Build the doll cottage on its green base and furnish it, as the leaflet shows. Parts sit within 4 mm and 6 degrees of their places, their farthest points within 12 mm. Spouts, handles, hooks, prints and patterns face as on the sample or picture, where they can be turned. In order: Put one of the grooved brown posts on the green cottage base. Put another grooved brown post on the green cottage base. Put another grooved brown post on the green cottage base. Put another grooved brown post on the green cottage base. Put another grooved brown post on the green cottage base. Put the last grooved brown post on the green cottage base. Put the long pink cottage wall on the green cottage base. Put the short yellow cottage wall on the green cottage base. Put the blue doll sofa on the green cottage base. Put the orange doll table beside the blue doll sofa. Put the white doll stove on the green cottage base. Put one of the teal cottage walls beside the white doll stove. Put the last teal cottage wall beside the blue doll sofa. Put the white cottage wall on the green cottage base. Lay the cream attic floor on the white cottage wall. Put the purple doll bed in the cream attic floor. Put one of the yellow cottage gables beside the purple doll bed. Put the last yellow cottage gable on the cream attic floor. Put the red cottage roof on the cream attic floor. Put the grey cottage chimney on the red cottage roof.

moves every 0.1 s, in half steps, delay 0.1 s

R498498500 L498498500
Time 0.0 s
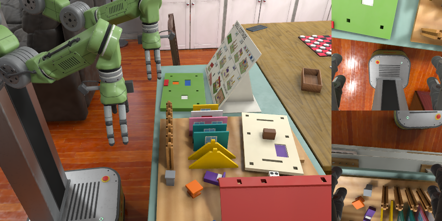C536 R459622404500600500491500600126t518426647i518574647m482574647r482426647e390585427 L481622493500600500508500400126t518574647i518426647m482426647r482574647e409575516

B500501503
B499504512
B498508525
L497500505 B497512538
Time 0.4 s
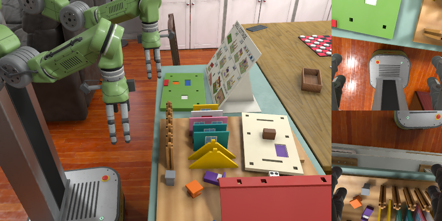C536 R461622408500600501488499599126t518426647i518574647m482574647r482426647e391585429 L480622498500600501512501401126t518574647i518426647m482426647r482574647e407575519

B495515548
B494518558
B494520565
B493522570
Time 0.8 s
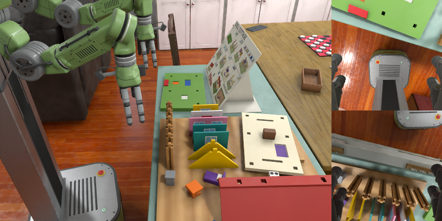C536 R467622433500600500471500596126t518426647i518574647m482574647r482426647e395585441 L470622525500600500529500404126t518574647i518426647m482426647r482574647e395575532

B492523574
B492523576
B493523576
B493522572
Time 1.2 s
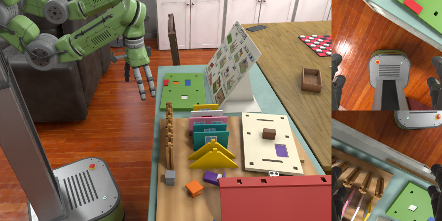C536 R469622466500600500450500587126t518426647i518574647m482574647r482426647e397585458 L451622556500600500550500413126t518574647i518426647m482426647r482574647e377575547

B494520566
B494518560
B495516552
B496513542
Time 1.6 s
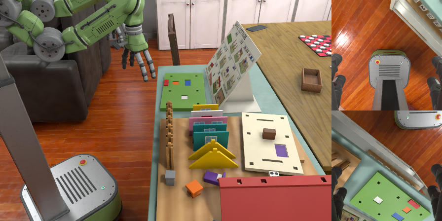C536 R465622493500600500435500576126t518426647i518574647m482574647r482426647e396585471 L431622578500600500565500424126t518574647i518426647m482426647r482574647e359575555

B498509530
B499506518
hold
hold
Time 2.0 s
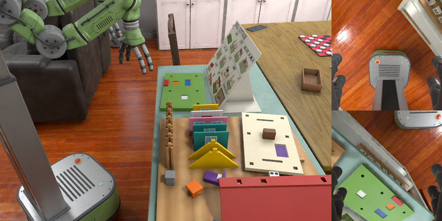C536 R463622502500600500430500572126t518426647i518574647m482574647r482426647e395585476 L423622585500600500570500428126t518574647i518426647m482426647r482574647e353575557

hold
hold
hold
hold
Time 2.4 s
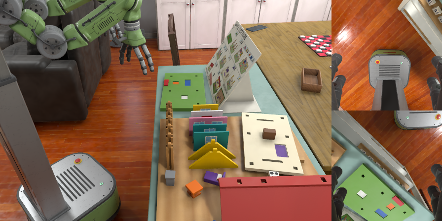C536 R463622501500600500430500572126t518426647i518574647m482574647r482426647e395585476 L424622584500600500570500428126t518574647i518426647m482426647r482574647e353575557

hold
hold
hold
hold
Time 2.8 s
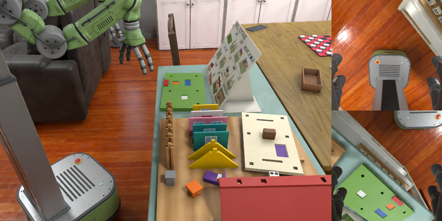C536 R463622501500600500430500572126t518426647i518574647m482574647r482426647e395585476 L424622585500600500570500428126t518574647i518426647m482426647r482574647e353575557

R498504498e500506500 L498504498e500506500
R498518498e500520500 L498518498e500520500
R498534500e500536500 L498536500e500536500
R498546500e500546500 L498546500e500544500
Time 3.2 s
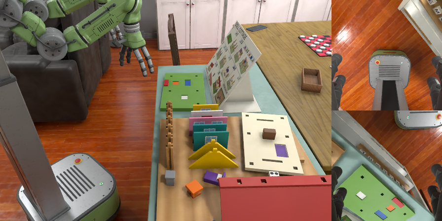C536 R463626501500600500430500572126t518426647i518574647m482574647r482426647e395589476 L424627584500600500570500428126t518574647i518426647m482426647r482574647e353580557

R498554500e500552500 L498554500e500550500
R498550500e500550500 L498550500e500550500
R498546498e500546500 L498544498e500546500
R498540498e500542500 L498540498e500542500
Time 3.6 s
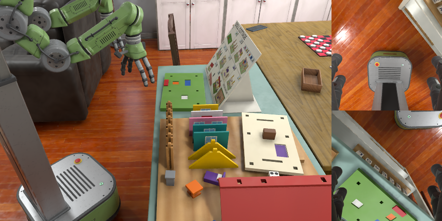C536 R463638501500600500430500572126t518426647i518574647m482574647r482426647e395600476 L424638585500600500570500428126t518574647i518426647m482426647r482574647e353590557

R498530498e502534500 L498530498e502536500
R498514500e502520502 L498514500e502522502
hold
hold
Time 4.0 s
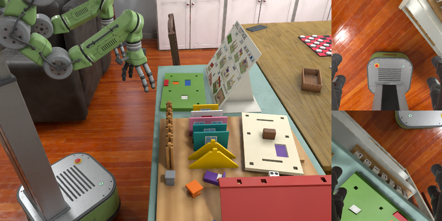C536 R463642502500600500430500572126t518426647i518574647m482574647r482426647e395605476 L424642585500600500570500428126t518574647i518426647m482426647r482574647e353595557

hold
hold
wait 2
Re504508501
R498496498t500503500i500497500m500497500r500503500
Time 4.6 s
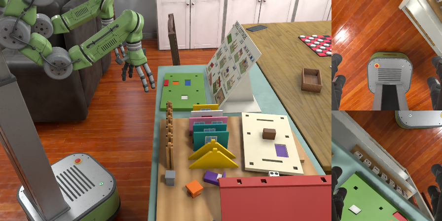C536 R463642501500600500430500572126t518426647i518574647m482574647r482426647e395606476 L424642585500600500570500428126t518574647i518426647m482426647r482574647e354595557

R500488500500502500500t500509500i500491500m500491500r500509500 L494500499
R504482499500506500500t500512500i500488500m500488500r500512500 L490498502500498500500
R512480498502514500500t500510500i500489500m500489500r500511500 L476498504500496500500
R522482498502524498500t500507500i500489500m500489500r500511500 L463498507500492500500
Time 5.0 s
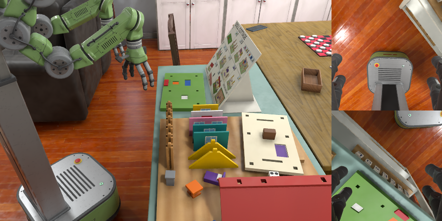C536 R465639501500600500434500575107t518438647i518562647m482562647r482438647e397604477 L421642585500600500571500429126t518574647i518426647m482426647r482574647e352596557

R530490499502534498500t500506500i500489500m500489500r500511500 L445500512500490500500
R538496495502542498500t500505500i500489500m500489500r500511500e530496509 L433500514500488500500
R541498493502548498500t500506500i500489500m500489500r500511500e530494509 L429500515500486500500
R539498493501550496500t500507500i500489500m500489500r500511500e528494507 L433500514500486500500e474502490
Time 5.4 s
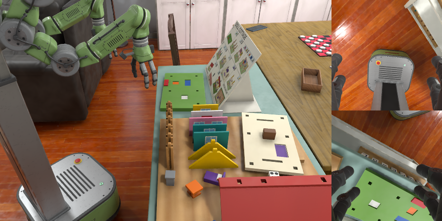C536 R473638501501600501460499592087t518445647i518549647m482549647r482451647e403603478 L408642588501600500577499436126t518574647i518426647m482426647r482574647e341597554

R539500489499552496500t500508500i500489500m500489500r500511500e525496506 L443500510500488502500e463500486
R536498487499552496500t500509500i500489500m500489500r500511500 L457500508500492502500
R536498483501552496500t500509500i500488500m500488500r500512500 L474500505
R531498482501550496500t500509500i500488500m500488500r500512500 L488502502500498500500
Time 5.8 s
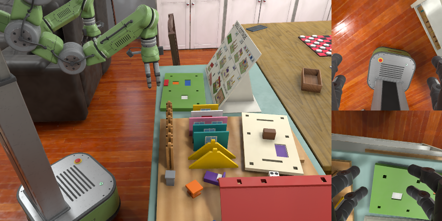C536 R481638498504600500498500600064t518456647i518536647m482536647r482464647e410603480 L399642590500600500581500441126t518574647i518426647m482426647r482574647e335597551

R529498481499550494500t500509500i500494500m500494500r500506500
R527498479499552494500t500512499i500495499m500495499r500505499 L498500498
R524498477499552496500t500505499
R522498474500550498500t500509498i500484496m500484496r500516496
